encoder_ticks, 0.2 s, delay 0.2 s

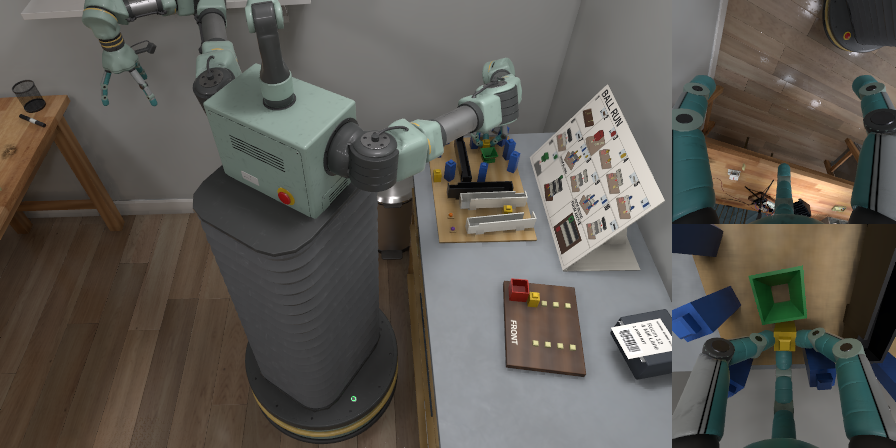R joints 85 22 -113 50 -101 80 91, 635 -236 41, 0 0 -100, -4 100 0, 15, tips 0 -18 146, 17 11 146, -7 4 145. L joints 101 41 72 115 -62 -119 -28, 49 608 279, 0 0 -100, 0 -100 0, 142, tips 0 82 147, 71 -41 147, -71 -41 147. Torso joints 418. Base. Camera -608 -653 1170, 49 42 -77, 58 -81 -7
3011,2297,765,2618,904,2963,3089,15,0,-18,146,17,11,146,-7,4,145,3192,2517,2865,3360,1348,691,1729,142,0,82,147,71,-41,147,-71,-41,147,418,0,0,2048

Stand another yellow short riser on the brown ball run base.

3074,2338,757,2697,900,3002,3103,0,0,-8,142,5,3,140,3,-1,139,3192,2518,2865,3360,1348,691,1728,142,0,82,147,71,-41,147,-71,-41,147,418,0,0,2048
